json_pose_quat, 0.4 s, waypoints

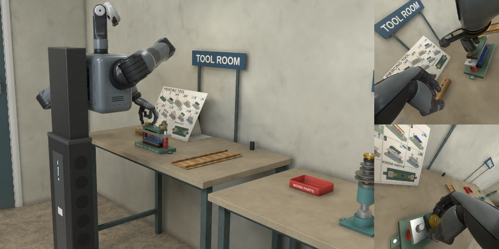R 401 152 934, 0 1 -100, 66 -75 0, 40, tips 17 19 124, 26 76 124, 6 74 125, -13 40 61. L 378 388 1016, 0 0 -100, -89 46 0, 18, tips 17 -29 124, 25 -64 125, 6 -64 125, -13 -40 67. Base. Camera -890 -1736 1393, 62 75 -20, 77 -64 1
{"right": {"position": [0.401, 0.152, 0.934], "rotation": [0.004, -0.935, -0.354, -0.003], "gripper": 0.040, "thumb": [0.017, 0.019, 0.124], "index": [0.026, 0.076, 0.124], "middle": [0.006, 0.074, 0.125], "ring": [-0.013, 0.040, 0.061]}, "left": {"position": [0.378, 0.388, 1.016], "rotation": [0.001, 0.520, -0.854, 0.000], "gripper": 0.018, "thumb": [0.017, -0.029, 0.124], "index": [0.025, -0.064, 0.125], "middle": [0.006, -0.064, 0.125], "ring": [-0.013, -0.040, 0.067]}, "base": [0.000, 0.000, 0.000]}

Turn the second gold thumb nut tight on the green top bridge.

{"right": {"position": [0.402, 0.152, 0.934], "rotation": [0.000, -0.892, -0.452, -0.005], "thumb": [0.016, 0.018, 0.124], "index": [0.026, 0.075, 0.124], "middle": [0.006, 0.075, 0.125], "ring": [-0.013, 0.040, 0.066]}}
